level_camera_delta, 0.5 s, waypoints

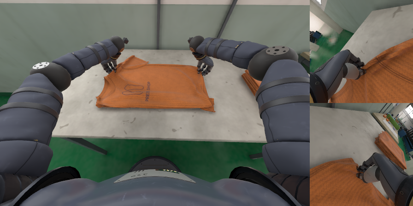R 309 449 572, 0 100 0, 98 0 21, 1, tips 16 37 125, 21 52 126, 4 53 126, -13 47 122, -28 49 109. L -281 448 586, 0 100 0, 93 0 -37, 0, tips 16 -39 125, 22 -53 126, 4 -49 126, -13 -47 122, -28 -49 110. Base. Head 0 55. Camera 492, 0 82 57, 100 0 0

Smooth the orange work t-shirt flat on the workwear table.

R500455490500502502499t501521492i499488495m501493496r500501500l500500500 L500455490500500497500t500480492i498513495m501507496r500500500l500500500 B500500500 E499500
